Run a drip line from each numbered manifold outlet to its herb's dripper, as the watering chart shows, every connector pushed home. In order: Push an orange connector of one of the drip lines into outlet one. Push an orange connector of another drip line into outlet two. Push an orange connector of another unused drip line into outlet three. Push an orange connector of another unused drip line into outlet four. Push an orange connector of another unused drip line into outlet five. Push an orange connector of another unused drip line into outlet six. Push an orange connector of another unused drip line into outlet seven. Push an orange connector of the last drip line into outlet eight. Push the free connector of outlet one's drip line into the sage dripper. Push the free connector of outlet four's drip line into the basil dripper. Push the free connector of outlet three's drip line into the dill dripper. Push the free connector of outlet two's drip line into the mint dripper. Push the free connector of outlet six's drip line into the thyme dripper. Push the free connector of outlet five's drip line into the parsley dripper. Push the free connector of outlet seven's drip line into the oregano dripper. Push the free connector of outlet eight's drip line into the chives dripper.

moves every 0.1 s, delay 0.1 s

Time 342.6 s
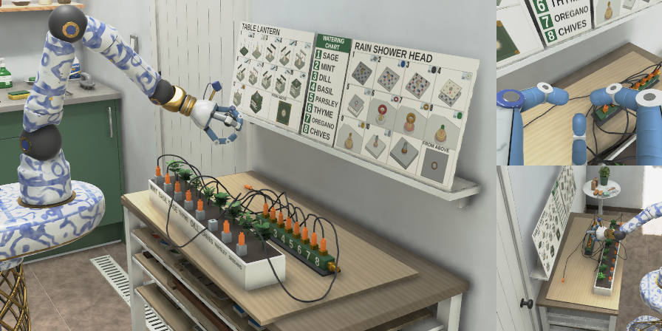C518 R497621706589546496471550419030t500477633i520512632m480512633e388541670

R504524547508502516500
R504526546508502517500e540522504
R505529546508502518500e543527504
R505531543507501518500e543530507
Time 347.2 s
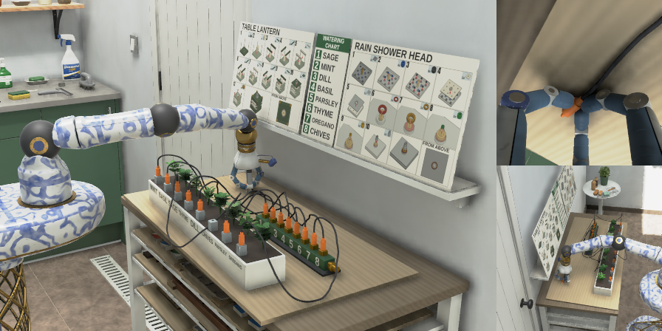C518 R502688765503599514422511438008t500484632i507507630m493508630e441612702

Rt500513493i488491490m510490491
R500501500t500513492i487490489
Rm510489490
R500501500t500514492i486489488
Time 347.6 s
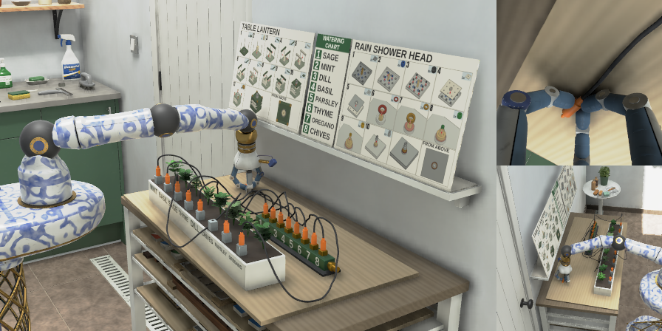C518 R502689765503599514422511438007t500485632i507507631m494509630e441612703

R500501500t500514491i486489487m511488489
Rt500515491
R500502500t500516489i484488484m513487486
R500499500t500517489i483487483m514487485
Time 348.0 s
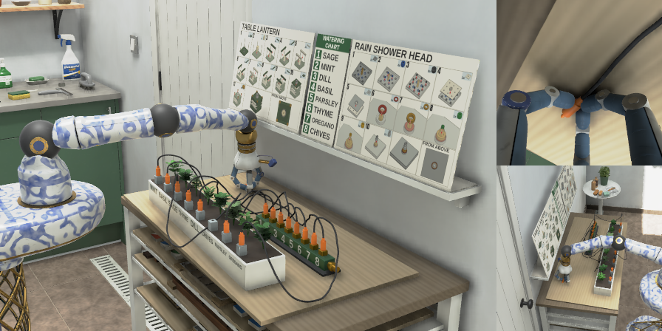C518 R502689765503599514422511438007t500485632i507507631m494509630e441613703

R500495500
R500488499
R499482497t500517489m514486485
R499483497
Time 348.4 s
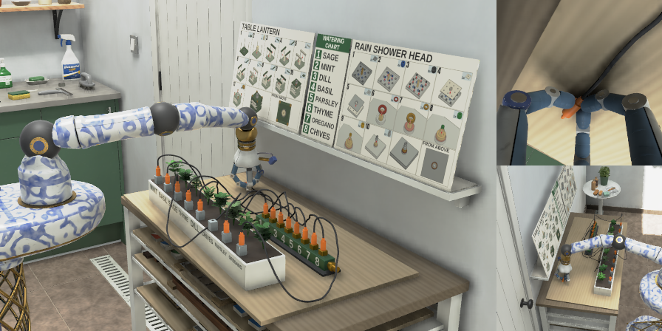C518 R502685765503599514422511438007t500485632i507507631m495509630e441611702

hold
R500498499
hold
hold
hold
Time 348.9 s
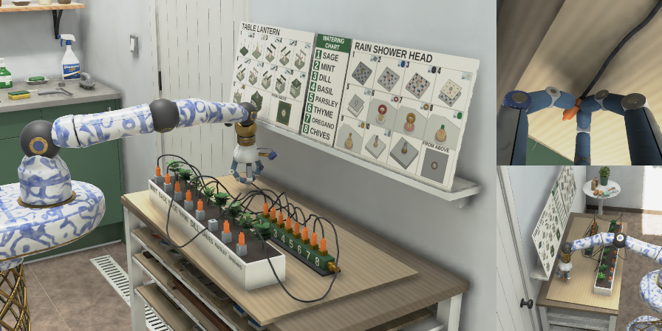C518 R502682764503599514422511438006t500486632i506506631m496509630e441608701

R498489498499500495500
R496478495499500489500
R495469489499500485500
R495465484498499483500
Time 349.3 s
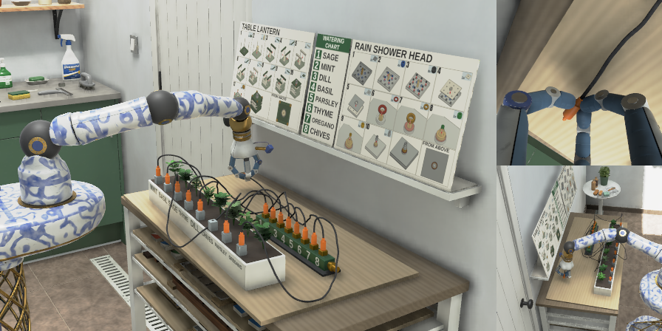C518 R502676763513598513424518438006t500486632i506506631m496509630e441601696

R498462479497499482500
R501461475497499482500
R504462470496500482500
R507463466496500481500
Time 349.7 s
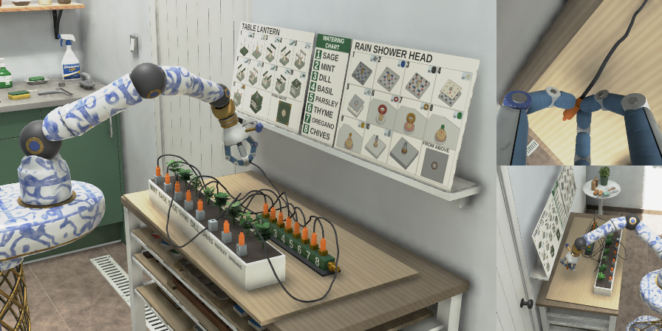C518 R502660753539592509432536436006t500486632i506506631m496509630e434580685

R509463463495499482500e474464481
R511464460495499483500e475469482
R512467460495499484500
R512470459494500484500
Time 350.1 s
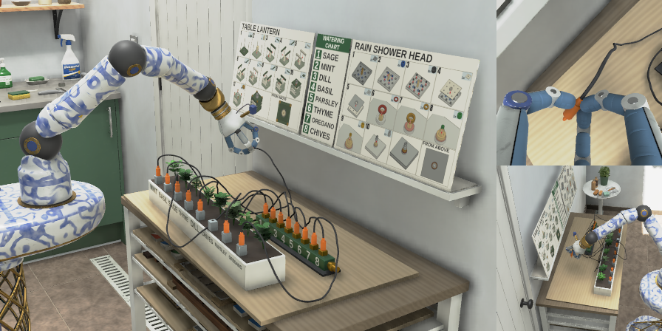C518 R507644737562578504444548433006t500486632i506506631m496509630e423564676

R513471457494500485500
R514471455494499485500
R514473453493499485500e478485487
R513475453493499485500e481488486
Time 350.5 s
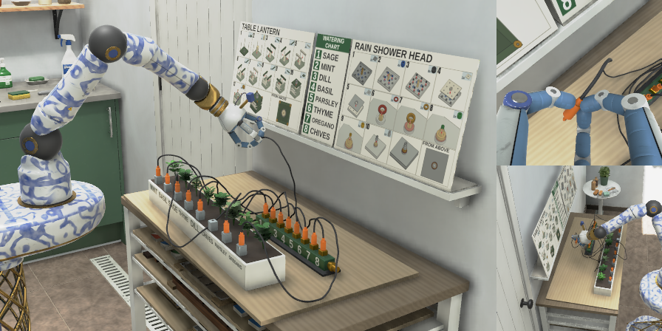C518 R513631718578563499456553428006t500486632i506506631m496509630e412554672

R512476452493499485500e483490485
R511477451492499486500e485493484
R509479450492499486500
R508481449492498486500
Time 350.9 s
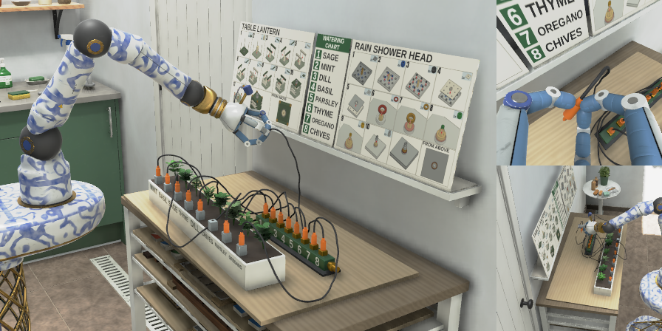C518 R518621697589545495469553421006t500486632i506506631m496509630e404550665

R505484449491497485500
R501487448489497486500
R496490447489496486500
R491494447488495486500
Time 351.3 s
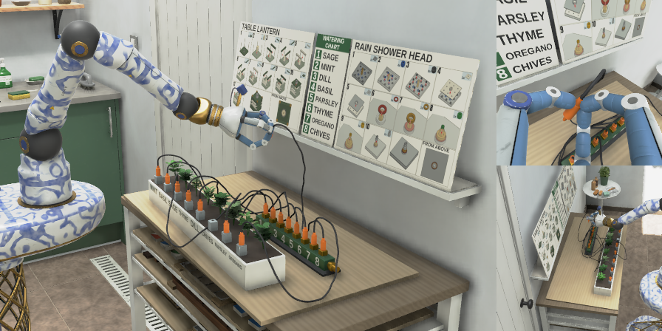C518 R519614675597525493482546413006t500486632i506506631m496509630e399549655

R483500449487494487500
R476505452486493487500
R469512457486491489500e481517456
R464518462487490491500
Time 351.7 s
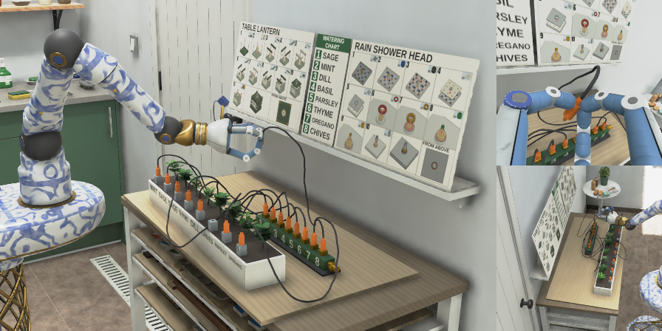C518 R511614655600507499497530405006t500486632i506506631m496509630e393553640

R460525470487489493500
R459530477487488494500
R461534483488486496500
R465539487490485497500
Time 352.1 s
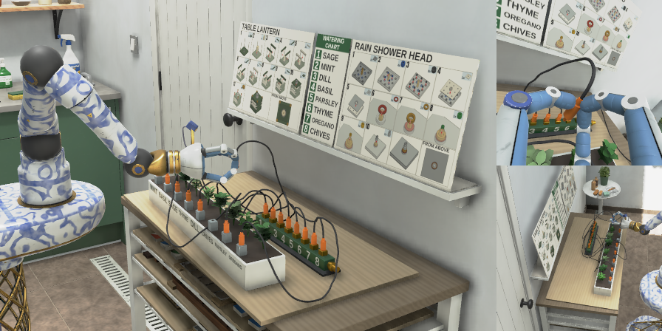C518 R494625643599500515515511402006t500486632i506506631m496509630e383560624

R470544492490484499500
R476547496491484501500
R485543499493486502500
R493534500495489502500
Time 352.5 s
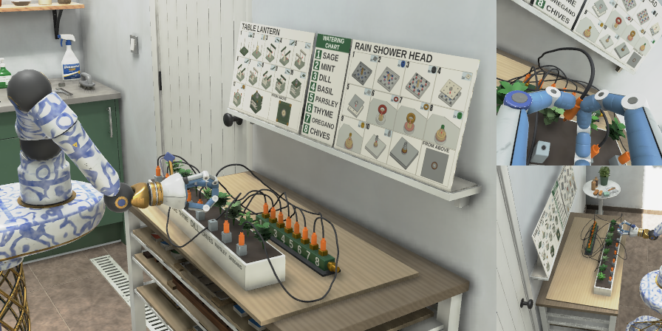C518 R482643641593503536536498407006t500486632i506506631m496509630e379572612

R498520501497493501500
hold
hold
R501500500499500501500
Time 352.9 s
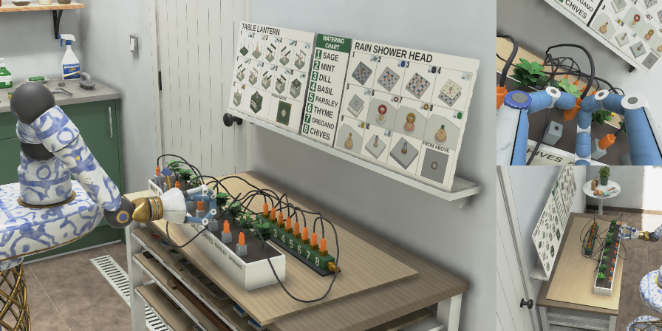C518 R481651641590505543543495410006t500486632i506506631m496509630e381579609

R501500500
hold
R499500500501500500500
R498505499503497501500
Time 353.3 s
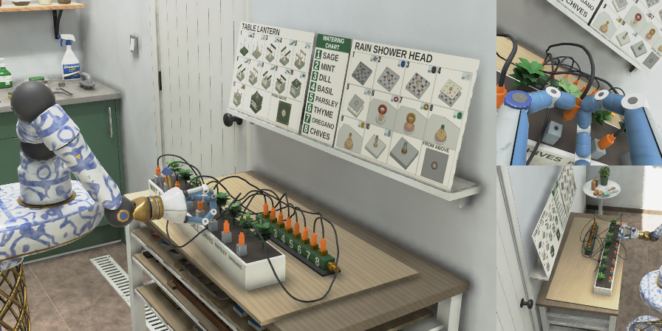C518 R481651641590506543543494410006t500486632i506506631m496509630e381578609

R497511499504494503500
R499512499503495502500
R502509500
R504505501
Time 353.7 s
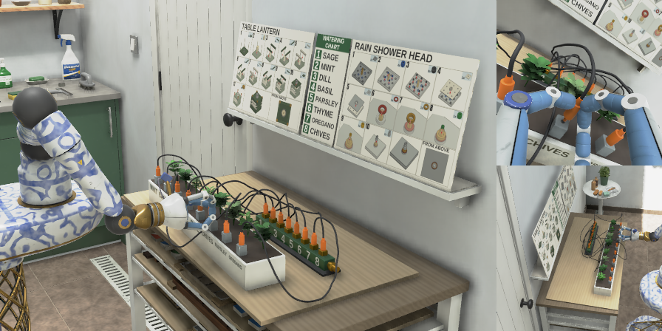C518 R480655641587506549549499413006t500486632i506506631m496509630e382581608

R503504501500500501500
R501506500
R499507499
hold
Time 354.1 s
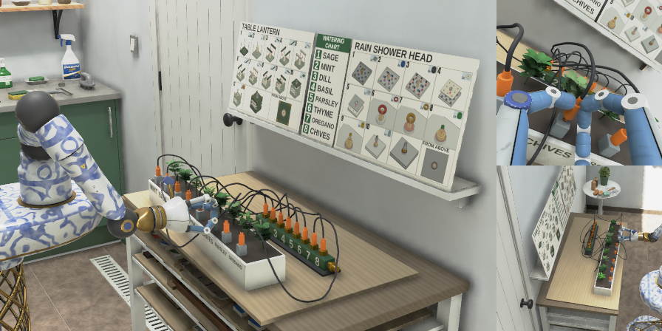C518 R481657641587506549549500413006t500486632i506506631m496509630e384583607

hold
hold
R500505499
R500508499
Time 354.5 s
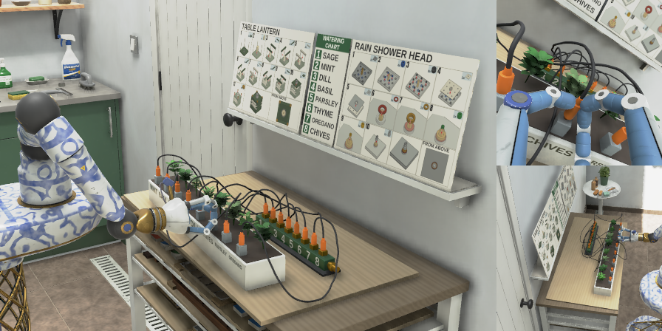C518 R481657641587506549549500413006t500486632i507506631m496509630e384584607

R499509499t500517489i482487482m513485484
R499510499
hold
hold
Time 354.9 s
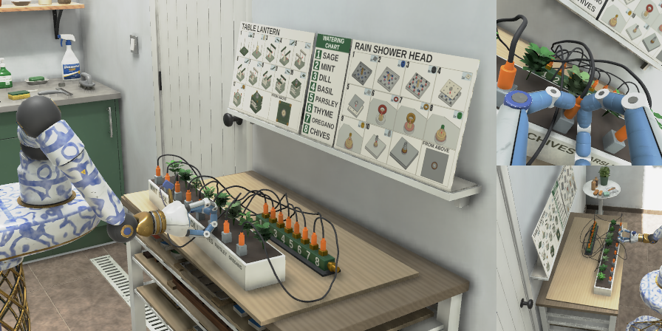C518 R481659641587506549549500413006t500486632i508506632m497509631e384586606

hold
R501502499
R501499499
R501498499
R500496500
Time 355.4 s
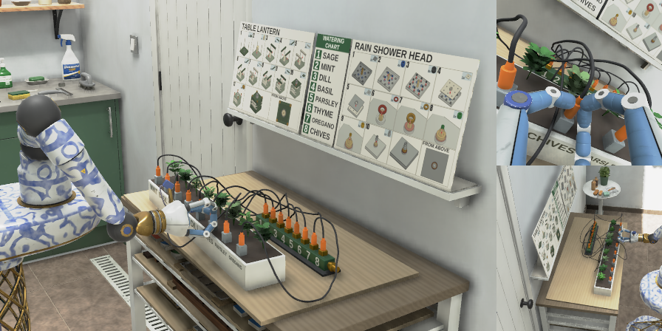C518 R481659641587507549549500413006t500486632i507506632m497509631e384585606

hold
hold
hold
R500499500t500515490i485489485m513489486
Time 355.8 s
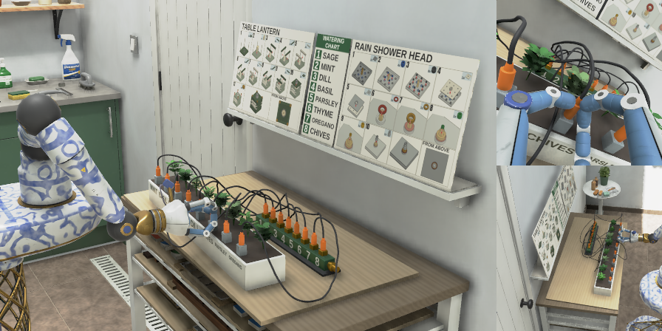C518 R481659641587507549549500413005t500486632i506506632m496509631e384585606

Rt500503497i498497493m501496494
Rt500489500i514506500m485505501
Rt500483502i520509501m480508502
Rt500483503i520509503m480508503
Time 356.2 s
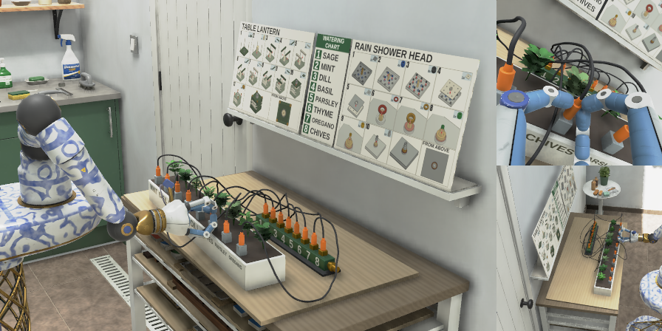C518 R481658641587506549549500413017t500481632i512508630m489511630e384585606

Rt500492502i510505502m488503502
R499498499t500498500m495500500
R498496498t500501499m497499500
R494493496
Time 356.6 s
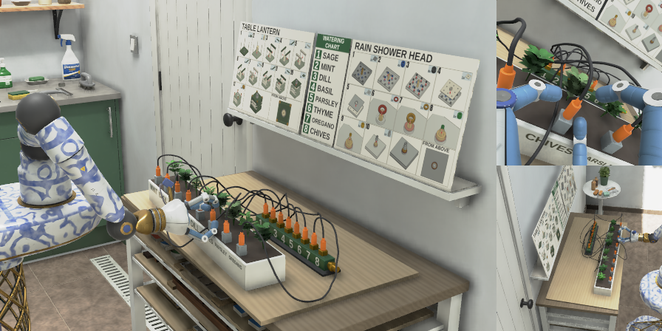C518 R481658641587507549549500413045t500469634i526515633m474516632e384584607

R489491494t500501499
R487488494498500504500
R487484494495500508500e487467517
R486478492492499512500m501500500
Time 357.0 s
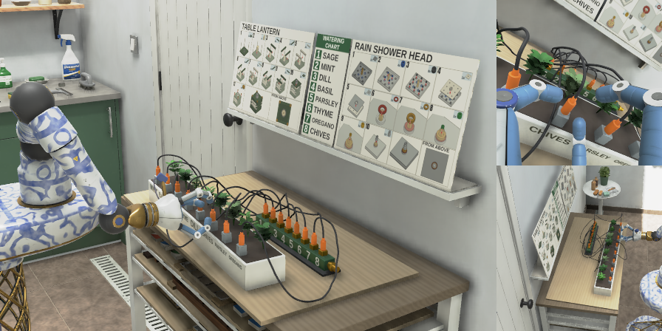C518 R476654639587511548549500413045t500470633i526515633m473515632e381579609

R483472490491499514500
R482467490491500516500
R483464490491500516500
R483461491491500516500
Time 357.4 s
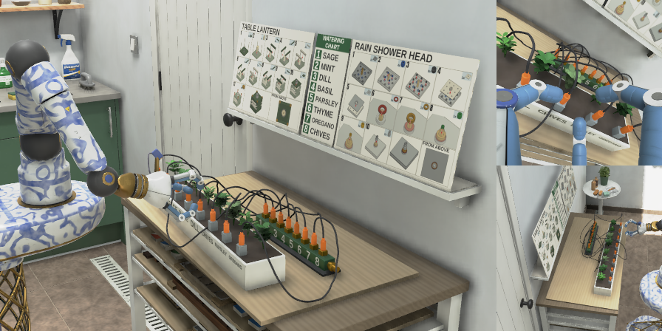C518 R469642634582535545549499413044t500470633i526515633m474515632e375557625

R484458491491500516500
R486454492491499516500
R489452493492499514500
R493458494496500509500
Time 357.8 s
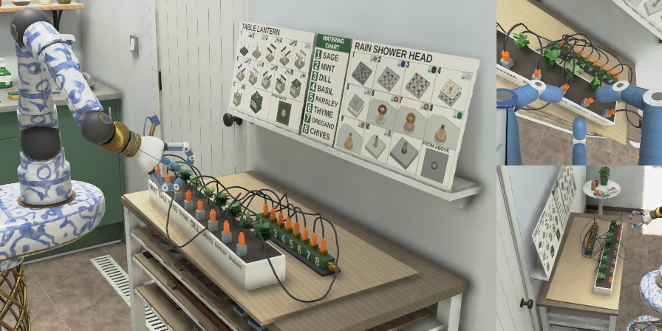C518 R462624631571558539549498413044t500470633i526515633m474515632e371541651

R496467497
R499482499
R500493500
R500499500
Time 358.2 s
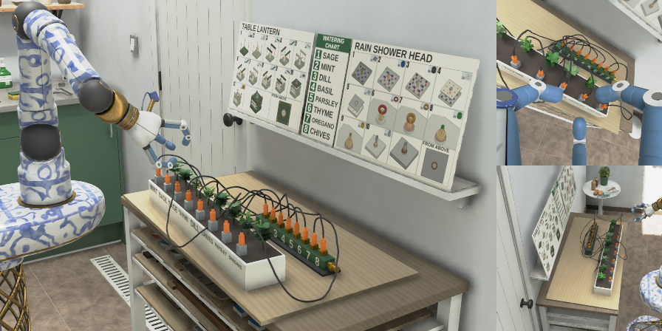C518 R460613630568563538549499413044t500470633i526515633m474515632e369538661

hold
hold
hold
hold
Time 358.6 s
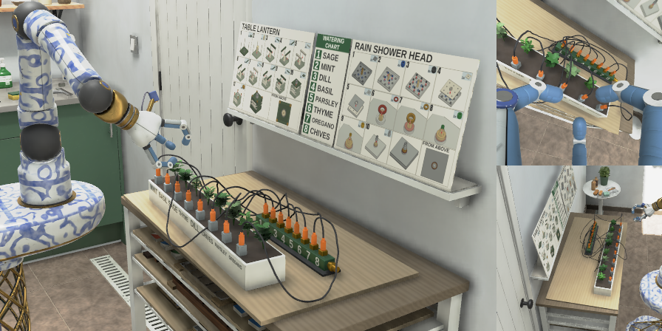C518 R460613630568562538549499413044t500470633i526515633m474515632e369538661

hold
hold
hold
hold
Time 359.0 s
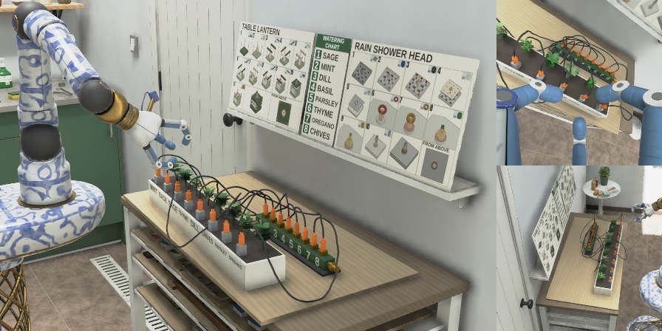C518 R460613630568562538549499413044t500470633i526515633m474515632e369538661

hold
hold
hold
hold
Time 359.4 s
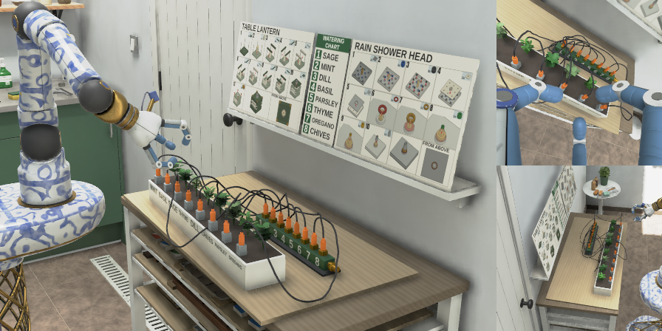C518 R460613630568562538549499413044t500470633i526515633m474515632e369538661

done
